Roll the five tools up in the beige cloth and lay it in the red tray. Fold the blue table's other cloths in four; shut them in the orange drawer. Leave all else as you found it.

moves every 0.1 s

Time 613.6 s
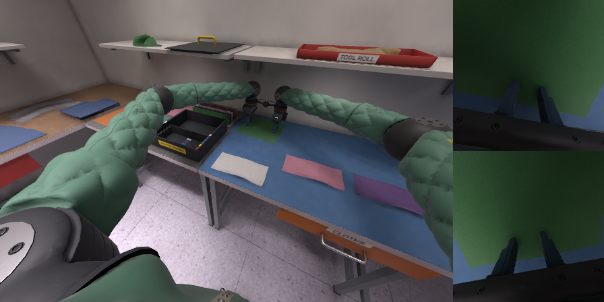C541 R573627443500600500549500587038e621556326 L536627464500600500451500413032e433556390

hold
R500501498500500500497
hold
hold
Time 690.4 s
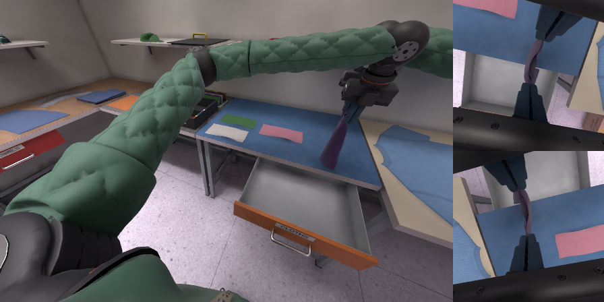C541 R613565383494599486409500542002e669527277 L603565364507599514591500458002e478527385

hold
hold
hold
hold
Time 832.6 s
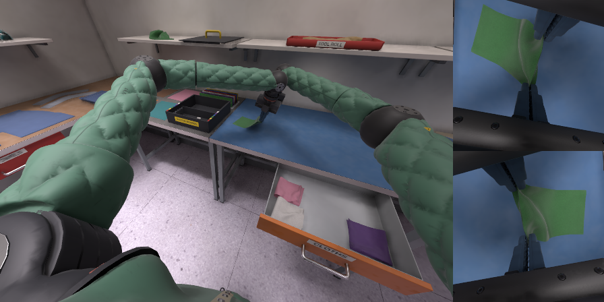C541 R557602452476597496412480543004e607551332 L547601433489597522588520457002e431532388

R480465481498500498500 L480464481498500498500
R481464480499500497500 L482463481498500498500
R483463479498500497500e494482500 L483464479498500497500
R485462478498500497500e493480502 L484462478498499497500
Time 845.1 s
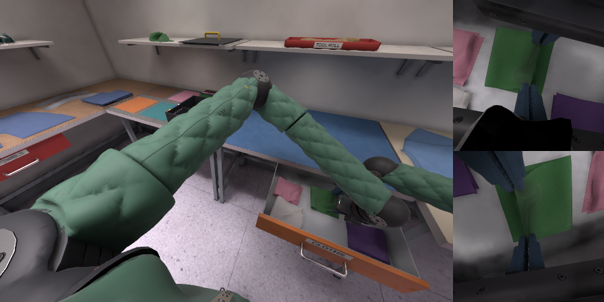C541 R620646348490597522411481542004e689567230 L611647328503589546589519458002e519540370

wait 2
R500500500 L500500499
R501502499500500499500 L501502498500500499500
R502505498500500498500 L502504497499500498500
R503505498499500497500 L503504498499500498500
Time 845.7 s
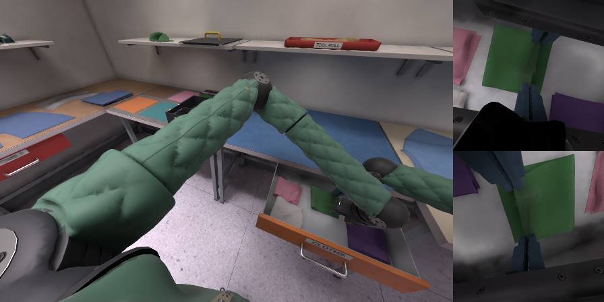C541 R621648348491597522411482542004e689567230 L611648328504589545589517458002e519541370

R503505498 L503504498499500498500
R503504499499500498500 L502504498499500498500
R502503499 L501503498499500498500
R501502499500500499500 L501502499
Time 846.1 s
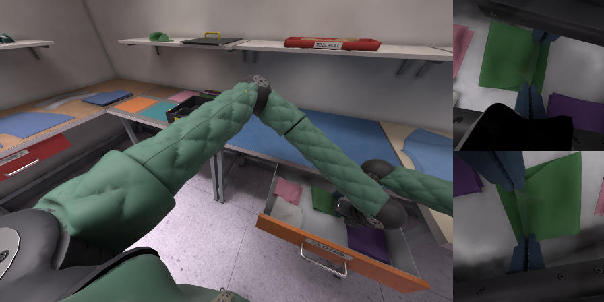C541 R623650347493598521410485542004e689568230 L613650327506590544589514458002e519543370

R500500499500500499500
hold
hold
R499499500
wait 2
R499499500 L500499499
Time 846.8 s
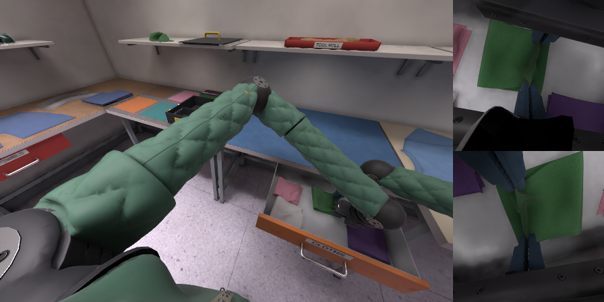C541 R623651347494598520410486542004e689568230 L613651327507590544589514458002e519544370

R500500500500500499500 L501500498500500499500
R501500499 L502500498
R501500499500500499500 L502501498499500499500
R500500499 L502500498
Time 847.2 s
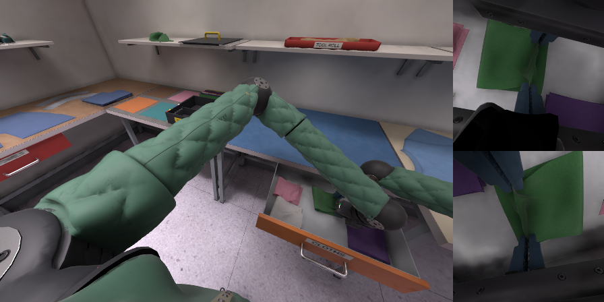C541 R623651347495598520410487542004e689568230 L614651327508590544590513458002e520545370

R499500500500500499500 L501500498
L500500499500500499500
R500499500
hold
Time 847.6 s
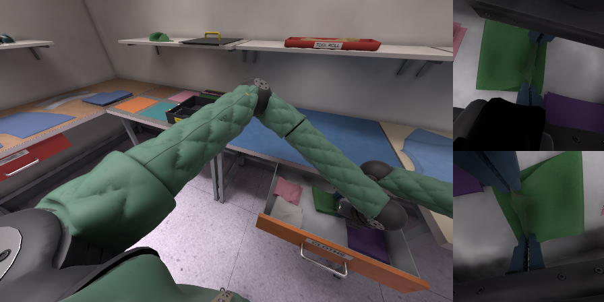C541 R624652347496598520410487542004e689568231 L615651327508590543590512458002e520545370

hold
hold
R501499499500500500510 L500500498500500500510
R504499497500500500522 L502500498500500500516
R506498496 L504500497
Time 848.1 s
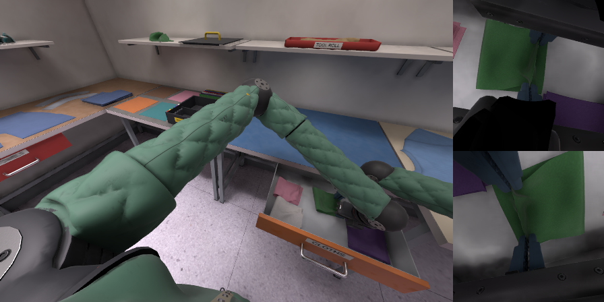C541 R625652346496598520410487542006e689568230 L615652326508590544590512458010e521545369

R506497496 L504498497
R504492497 L502493495
R501487497 L499488494e504496497
R499482496 L498483493e502492498
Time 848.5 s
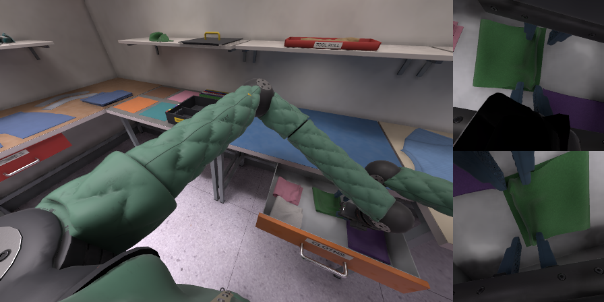C541 R627649345495598520410487542026e689567227 L616650324508590543590512458018e521544368

R499481496 L497482492e503493497
R500479496 L497481491
R500480496 L498482492
R500488497e500493501 L498488495
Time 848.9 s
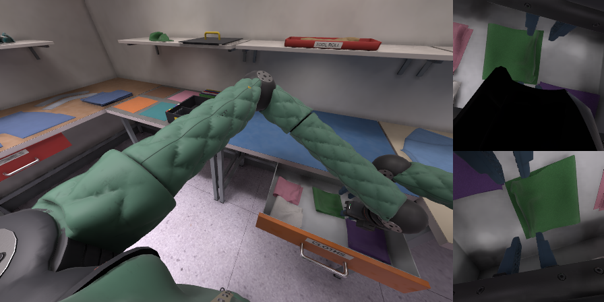C541 R627641343496598520410487542026e690564224 L616642321508590543590512458018e521539368

R499495499e500498502 L499495497
Re499502504
hold
R499497500 L499497499
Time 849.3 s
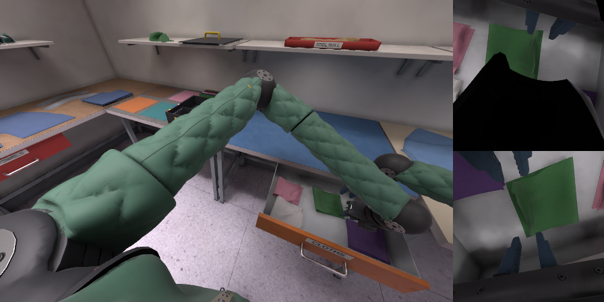C541 R627641343496598520410487542026e690563224 L616642321508590543590512458018e521539368

R499493499 L497491497500504501500
R500489498 L494483494500508503504
R500484497 L492474492500512504500
R500480496500500500503 L490469490500515505506e493479501
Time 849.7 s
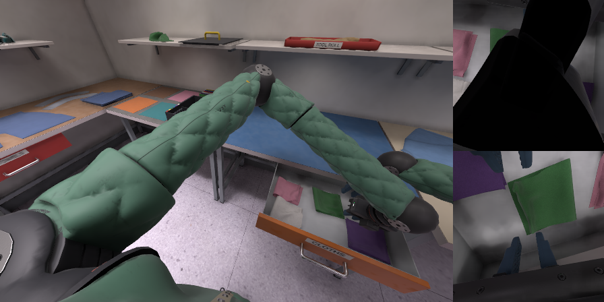C541 R627637343496598520410487542026e690562223 L614635318510590542584515448022e520534368

R500478496 L489469489500516505500e493478500
R501478496 L488471488500516506500e493479500
R501478497 L487480488499516506500
R502479497 L486489489499516506503
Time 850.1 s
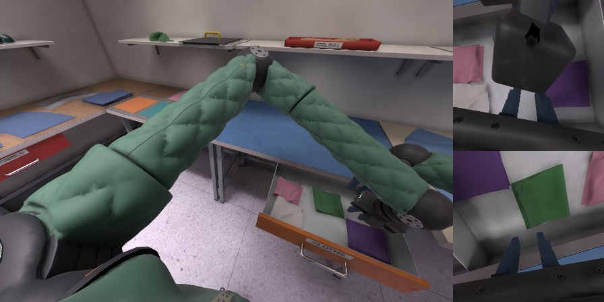C541 R628628341496598520410487542029e691559221 L610625314512591540568521430024e516524369

R503479496 L484493489500517506500
R504480495 L484493490500517505500
R506481494500500500503 L484494489500517505500
R508483494499500500504 L484494489500516506503e496495501
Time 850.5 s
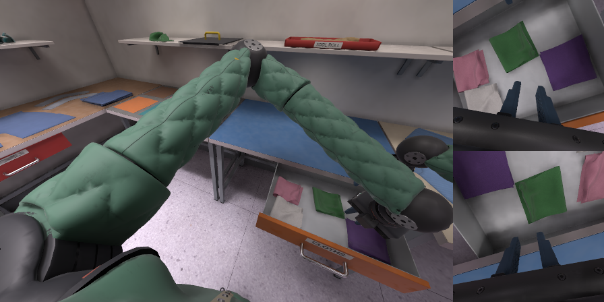C541 R630620339495598520410487542029e691557217 L603622310514592536547526416027e513521370

R510484494 L484494489500516506500e495492501
R511484494 L484494489500516506500
R512484493 L483494489499516506500
R512484493500500499503e501494490 L483494489499516505503
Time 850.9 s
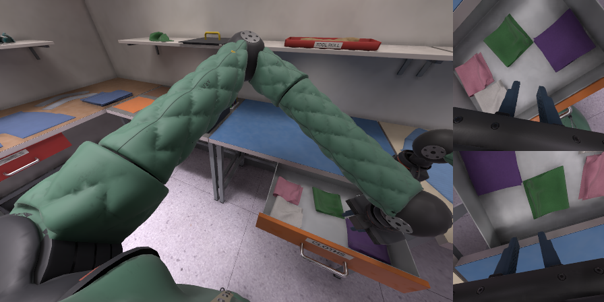C541 R635614337495598519410487542033e691555213 L597620305514594532523529407030e510517371

R512484493 L483494489500517505500
R511484493 L483495488500517506500
R512484493 L484495488500517506500
R513484493500500500503 L483497486500516505500
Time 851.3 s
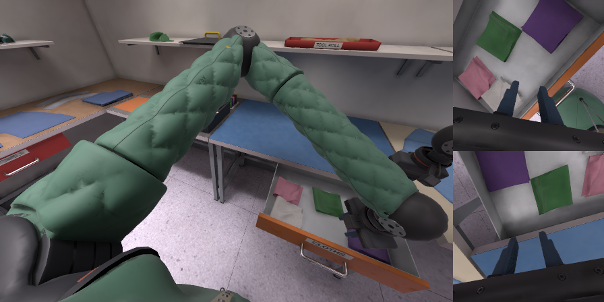C541 R641608334496598519410488542036e692552207 L590619300514595529497529404033e508514371

R512484493 L481503482504515504500e509495493
R513485493 L480511477507515503500e521493485
R514486492 L479515472509515503500e529497481
R514488491 L480516472510515502500
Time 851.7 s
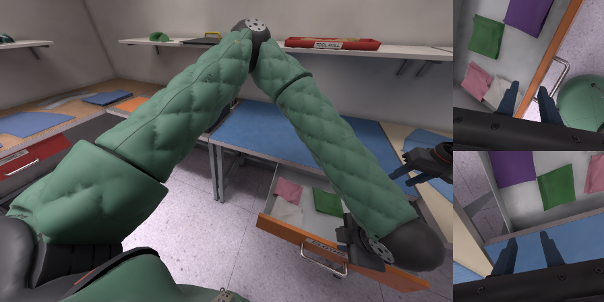C541 R647602331496598520410488542039e691551202 L583622291516593533475536410033e514511366

R514489492 L482518475511512500500
R515490492 L484520479512509498500
R515492491 L488524483513505496500e541517474
R515492490 L491526487514502494500e539539480
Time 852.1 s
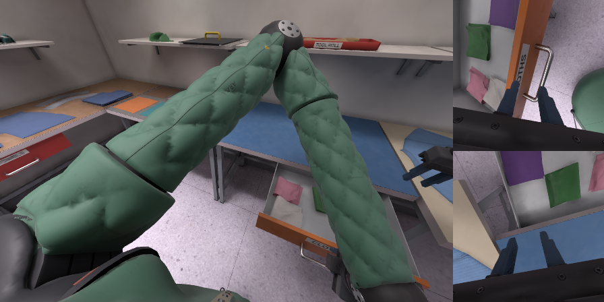C540 R654599328496598520410488542039e691551197 L576632283524585546464552423033e530514355

R515492491 L493525490514500493500e533552487
R513493494 L494522492513500493500e528550487
R509495495 L495516493510500495500e523533484
R506496495 L496510494507500496500e517517486
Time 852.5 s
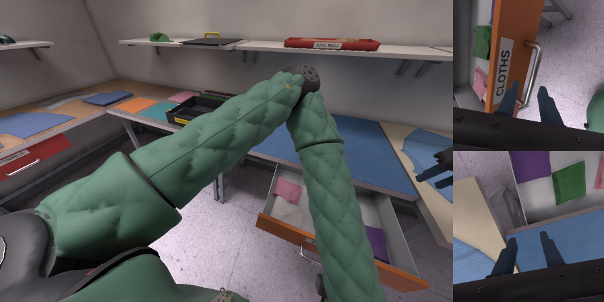C540 R659597325496598519410488542039e690551192 L574642279531573561469568433033e543532349

L498504497
R499497499
hold
hold
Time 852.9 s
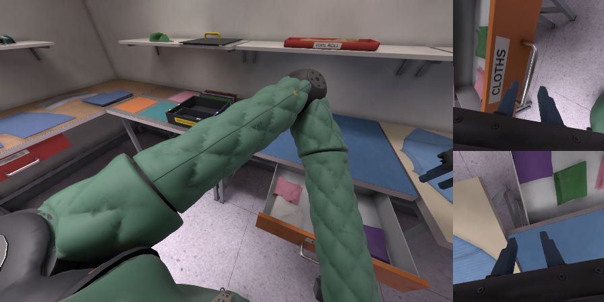C540 R660597325496598519410488542039e690551192 L574643279532571563470570435033e545534347

hold
hold
L499499499
L499500500
L499500500
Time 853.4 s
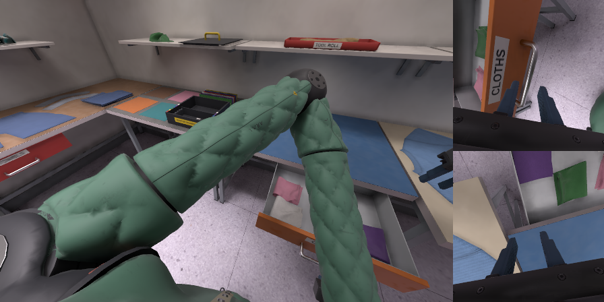C540 R660597325496598519410488542039e690551192 L574643279532571563470570435033e545534347

hold
hold
L501502502501500500500e498507504
L502505505e494517509
L504509509501500499500e490525514
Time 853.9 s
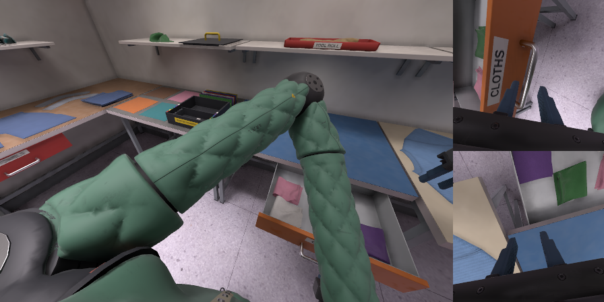C540 R660597325496598519410488542039e690551192 L574644280532571563470571436033e544537349

R499498500 L504511512502500499500e492518512
L504511511502500499500
L504510509
L503507506501500499500e496510505
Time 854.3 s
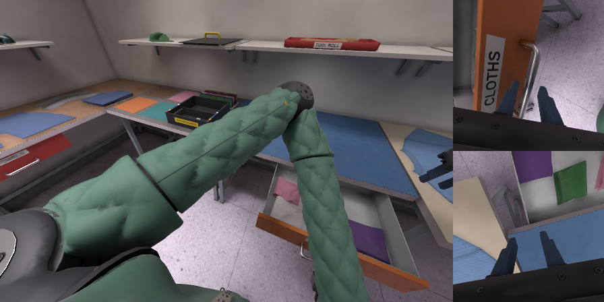C540 R660597324496598519410488542039e690551191 L577649284533569565471573437033e542542351

L502504505e493512509
L500502503e495509506
Le497506503
hold
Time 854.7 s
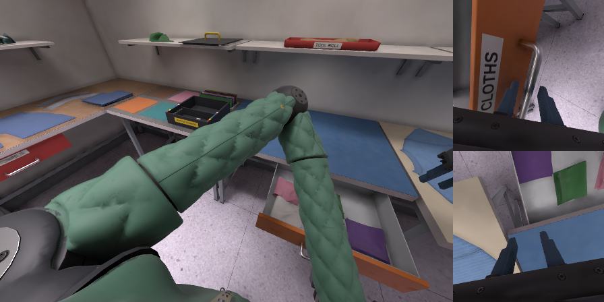C540 R660597325496598519410488542039e690551191 L577651286533568565472573438033e541546353

L499499499500500500467
hold
hold
hold
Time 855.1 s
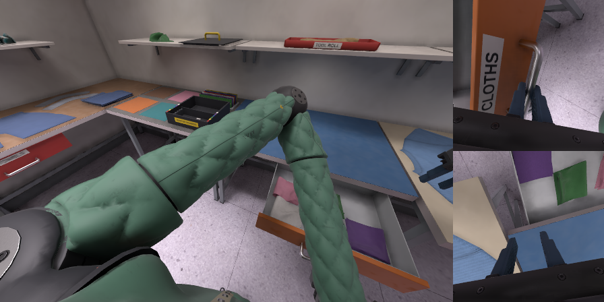C540 R660597324496598519410488542039e690551192 L577651286533568565472573438012e540546354

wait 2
L502500505
L505500511501500499500
L508500519
L510500524502500499500e490490509
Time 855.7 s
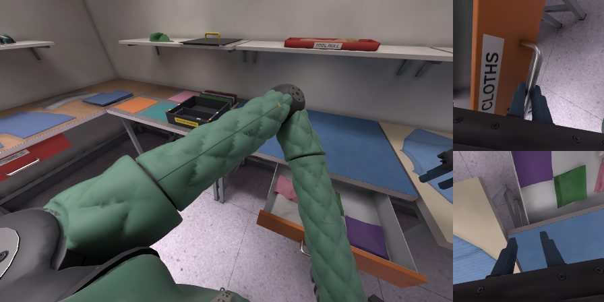C540 R660597325496598519410488542039e690551192 L579651290533568566472574438012e539544356

L512499527502500499500e490487508
L512499527502500499500e489490509
L512499527502500499500e483503515
L511499526503500499500e480515518
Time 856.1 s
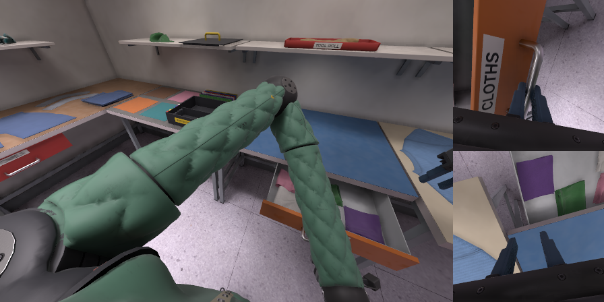C540 R660597325496598519410488542039e690551192 L585651301534566567472575440012e533541360

L511499526
L511499526502499499500
L512499527502499498500
L511499526503500498500
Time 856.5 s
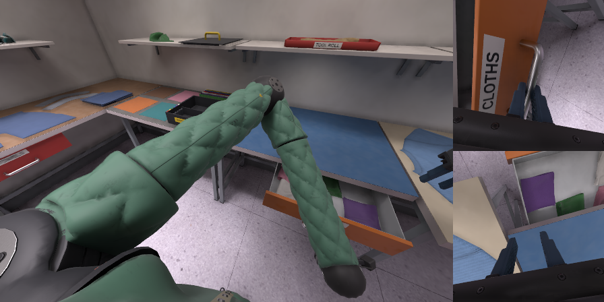C540 R660596324496598519410488542039e690551191 L590650311535564569473577442012e527542365

L511499526e494494503
L511499526502500499500
L511499526503500498500
L511499526504500498500
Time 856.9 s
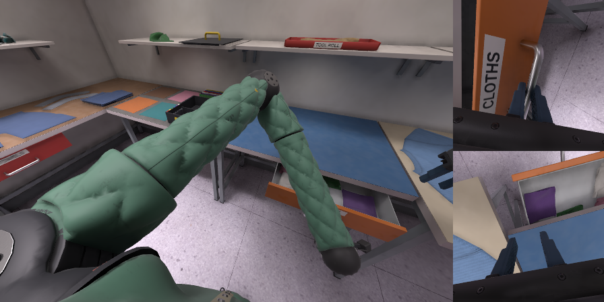C540 R660596324496598519410488542039e690551191 L595650322536561570475579444012e523539367

L511499526504499498500e497499502
L511499526503499498500e498497501
L511499526503500498500
L511499526504500498500
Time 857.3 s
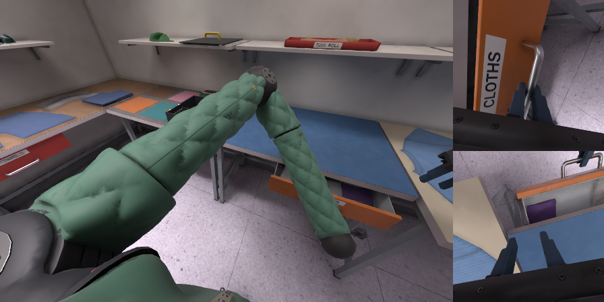C540 R660597324496598519410488542039e690551191 L600650333537557573476582448012e521537368

L511499526504499498500
L511499525503499498500e492512507
L511499526503499498500e487520511
L510499526503499498500e489517509
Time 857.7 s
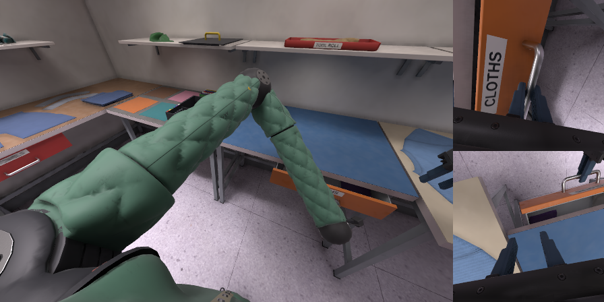C540 R660597324496598519410488542039e690551191 L604650343538553575478585452012e517539371

L510499525503500498500
L509499522503500498500
L506499516503499498500
L504499510
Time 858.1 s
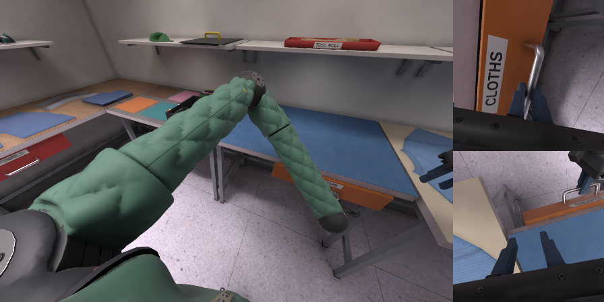C541 R660597324496598519410488542039e690551191 L609650352540549577480587455012e515541373

L501499505
hold
L499499501
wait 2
L499499501
L500499502
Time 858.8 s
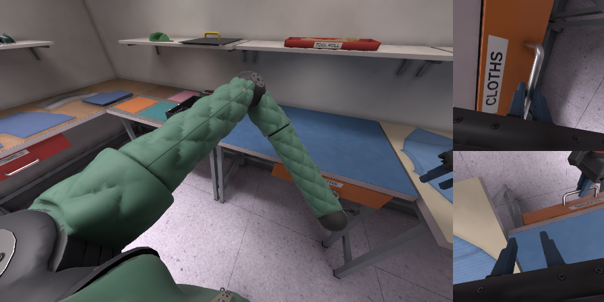C541 R660596324496598519410488542039e690551191 L609650353540549578480587455012e515541373

L500499504
L501499505
L501499505
L501499505e502502499
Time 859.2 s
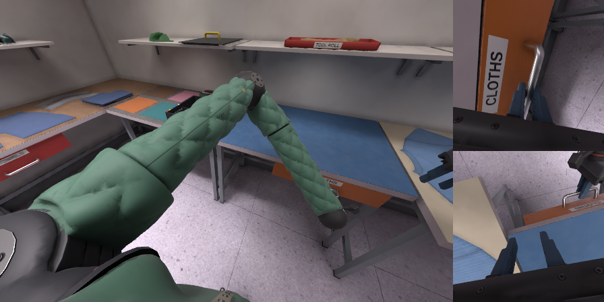C541 R660597324496598519410488542039e690551191 L610650355540549578480587455012e514541373

L501499504e504502498
L500499504
L500499503
hold
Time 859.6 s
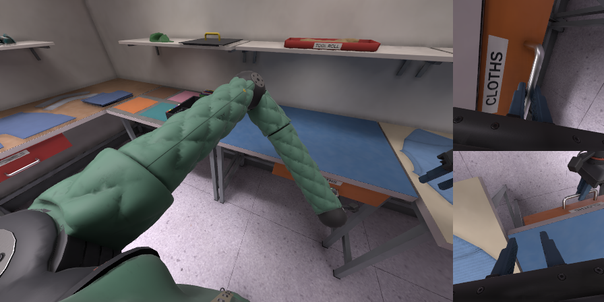C541 R660597324496598519410488542039e690551191 L611651357540549578480587456012e514541373

L499499501
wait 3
L500499502
L500499503
hold
L500499504
hold
hold
L501499504500500499522
hold
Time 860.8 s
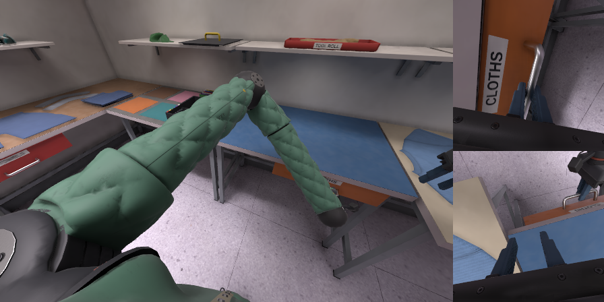C540 R660597324496598519410488542039e690551191 L611651357540549578480587455018e514541373

hold
hold
L496495494
L493492487
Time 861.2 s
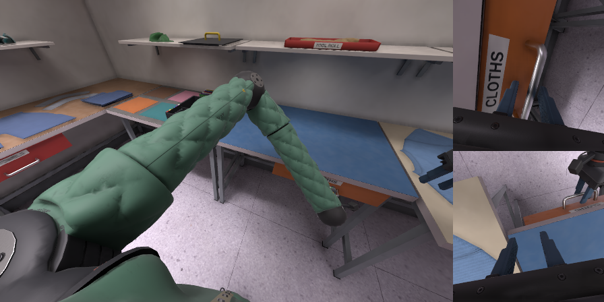C541 R660597324496598519410488542039e690551191 L611650357540549578481587455034e514541373

L488487479e505496496
L484483472500500500503
L479479472499500501508
L473478476496500502500e490487504
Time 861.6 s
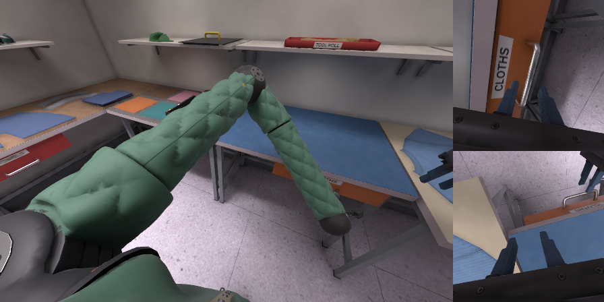C541 R660597324496598519410488542039e690551191 L604644347540549577480587455035e513536373

L469477481493500503513e482483507
L468475483492499504500
L467476484492499504506
L467476484493500504500
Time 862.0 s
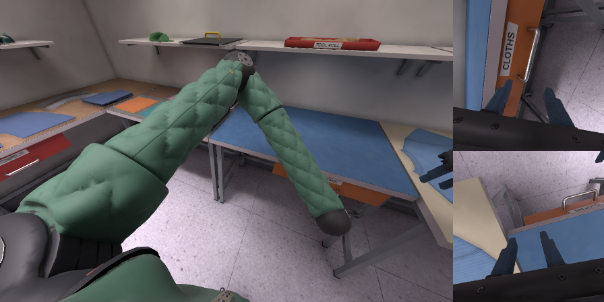C541 R660596324496598519410488542039e690551191 L592634339537559572476581446054e504528377

L466478488493500504504e473483509
L464480495494500504500e469482509
L461481501494500503504e462483510
L460482503494500502500e459485510
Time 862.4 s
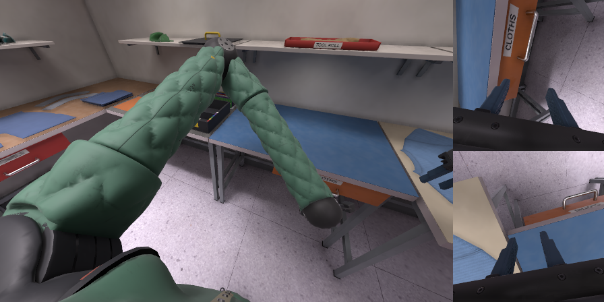C541 R660596324496598519410488542039e690551191 L577626336534567566472574439062e490520381

L460482505495499503504
L460483505495499503500
L462484504495500503503
L465485504495500502500e457487504
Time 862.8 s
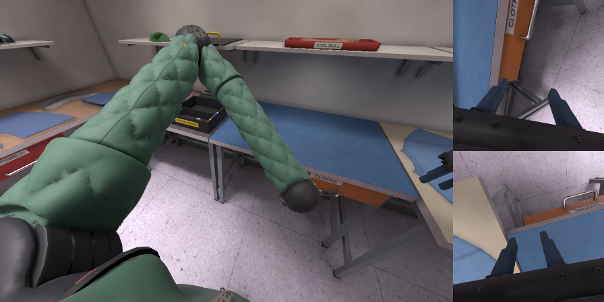C541 R661597324496598519410488542039e691551191 L561619338531573560469568433069e471514384

L472487503496500502500
L479491501
L487494501499500501500
L494497501
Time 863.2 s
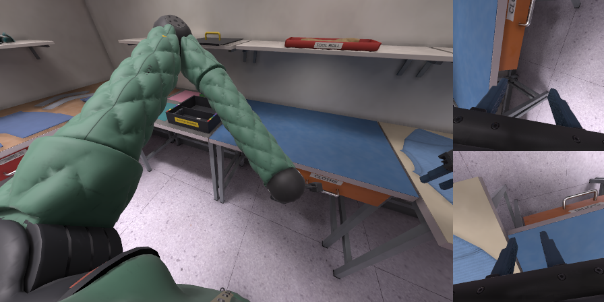C541 R661597324496598519410488542039e691551191 L552615339530576558468565431069e460509385

hold
hold
hold
hold
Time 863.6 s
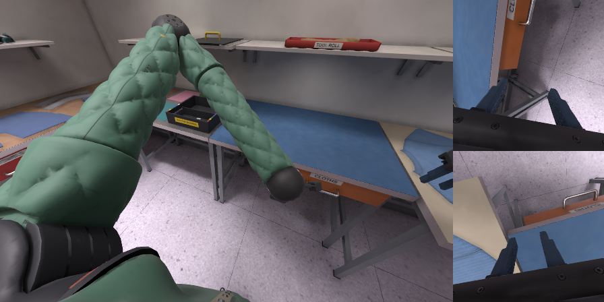C541 R661597324496598519410488542039e691551191 L551615339529576557468564431069e459509385

hold
hold
hold
hold
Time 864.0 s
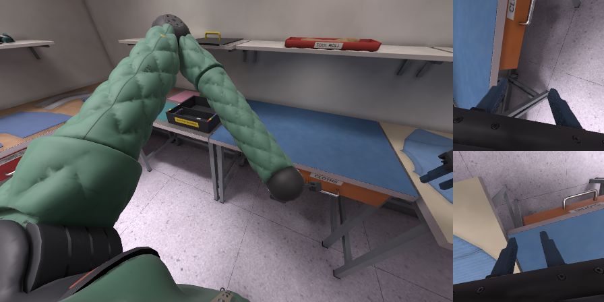C541 R661597324496598519410488542039e691551191 L552615339529576557468564431069e459509385

done
